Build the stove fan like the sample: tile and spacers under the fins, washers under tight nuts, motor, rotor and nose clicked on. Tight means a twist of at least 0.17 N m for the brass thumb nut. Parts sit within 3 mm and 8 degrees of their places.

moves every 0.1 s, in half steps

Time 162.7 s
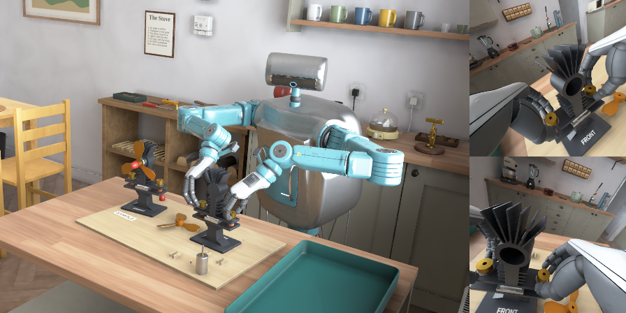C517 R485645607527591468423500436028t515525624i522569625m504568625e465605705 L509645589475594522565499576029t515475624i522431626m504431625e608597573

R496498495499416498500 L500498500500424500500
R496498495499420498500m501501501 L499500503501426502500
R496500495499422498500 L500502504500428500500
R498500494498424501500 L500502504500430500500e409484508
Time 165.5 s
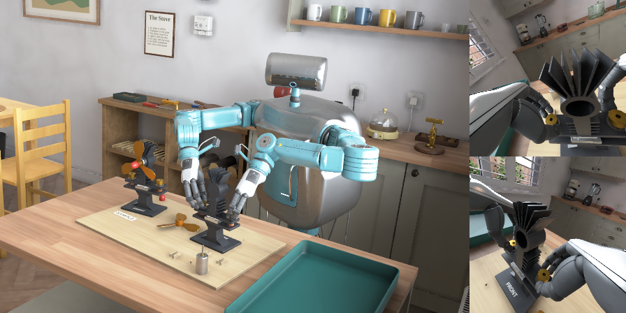C517 R485645606541591492478501402025t515527623i522568625m504567624e464608707 L508645589465594504511500599027t517473624i520432625m504432625e590595572

R501498497497456499500t500502501i500496500m500497501 L501500502499460498500t498496500m500503501
Rt500503501m500501501 L500502500499486498500t499495500m500504500
R500500500t500504500i500496500 Lt500499500m500502500
R500500500501508502500t500501500i499500500m500499500 L500502500502506499500t500493498i499505498m500501499
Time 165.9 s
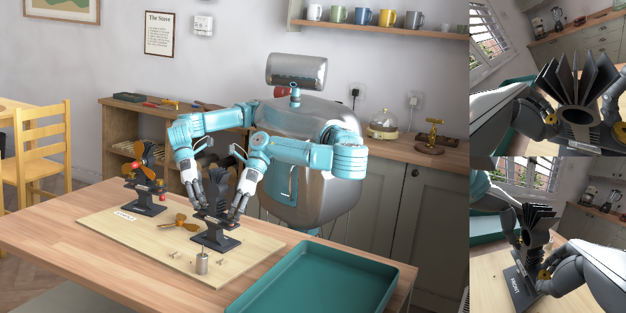C517 R485645606543590496491500400021t515529625i522565625m504568626e467610704 L508645589466594499499500600021t515472625i521437626m504436625e583595573

R499502503501534502500t501508498i499495499m500494499 L499500498502532499500t501485496i499509497m500503499
R500502504501562502500t502515495i499491497m501492498 L500500496500558500500t502479493i499513495m500505498
R504500505500576500500t502518493i500489496m501494497 L500500496500570500500e588508493
R504500505500580500500t502518494i500487496m500494498e495480509 L500500496500574500500i500514496
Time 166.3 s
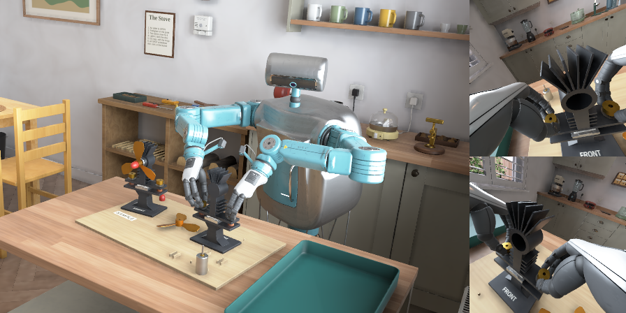C517 R485645607536591480450501414016t515532623i522564625m504563624e463606709 L508645589469594513538499593017t516469624i521438625m504438624e595596572

R503500503499582498500i499487496 L500500496500578500500t500481494
R503498501497586499500 L500500496500580500500
R503500501498588501500e532486449 L499500496501580502500m501504499
R504500500500590500500 L499500496501582502500
